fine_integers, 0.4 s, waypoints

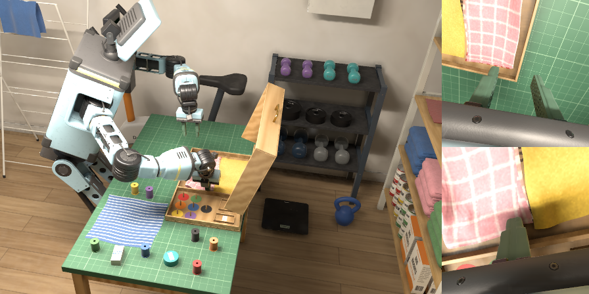R 517 -370 26, 9 34 -94, 97 -23 1, 0. L 447 -161 164, 6 0 -100, -97 23 -6, 46. Base. Camera 429 -1855 1280, 7 82 -57, 100 -6 4
51718,-37018,2598,-22773,-17957,-4174,0,44701,-16080,16369,-19186,24282,-632,4610,0,0,0

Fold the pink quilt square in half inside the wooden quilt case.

52544,-36869,2399,-22824,-17973,-4050,0,44743,-16098,16363,-19138,24195,-774,4610,-9,-46,-3
